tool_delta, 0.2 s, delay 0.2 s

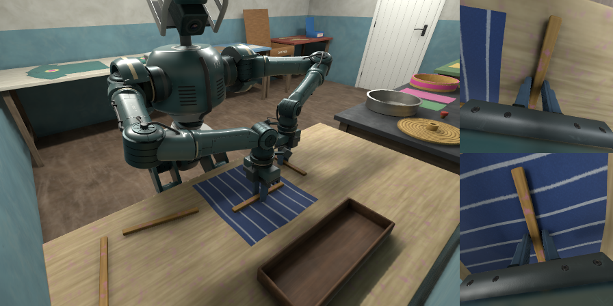R 89 511 580, 1 100 1, 60 0 -80, 23. L 199 513 777, 0 100 0, 79 0 61, 21. Base. Camera 525, 0 52 85, 100 1 0

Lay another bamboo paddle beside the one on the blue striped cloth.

R496498473 L500499490500500499479 B500500500
